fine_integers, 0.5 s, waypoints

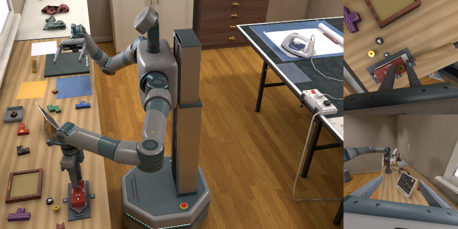R 489 -197 1082, 23 95 -23, 96 -26 -11, 128. L 459 495 868, -1 -1 -100, -30 -95 1, 35. Base. Camera 281 1664 2016, -15 -80 -58, -98 18 1
48944,-19685,108231,-16149,-11269,-11694,12800,45878,49484,86800,30980,-4736,-100,3548,0,0,0

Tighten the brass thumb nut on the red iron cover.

48933,-19675,108233,-16140,-11271,-11706,12800,45852,49499,86787,27684,14784,-79,3548,-1,19,-1
